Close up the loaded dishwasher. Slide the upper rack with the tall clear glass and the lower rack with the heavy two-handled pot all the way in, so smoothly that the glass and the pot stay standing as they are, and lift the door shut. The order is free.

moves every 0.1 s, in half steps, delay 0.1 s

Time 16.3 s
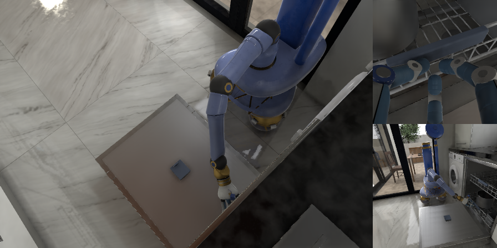C565 R539822284528547416410544495014t500484647i512507646m487507646e525743400

R518500480t500499501
R511500485
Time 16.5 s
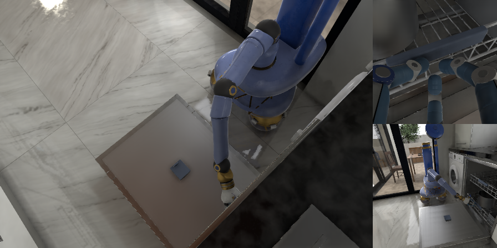C565 R543822279528547416410544495014t500483647i512507646m487507646e528745397

R511500487t500499501
R511498487t500498501
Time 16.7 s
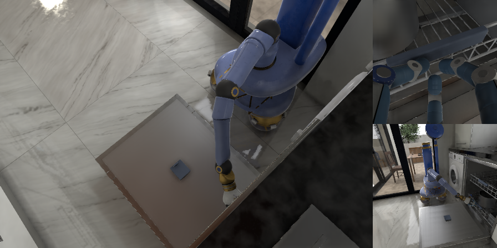C565 R544822278527547416410544495013t500485647i512507646m487507646e530745396

R511498487
hold
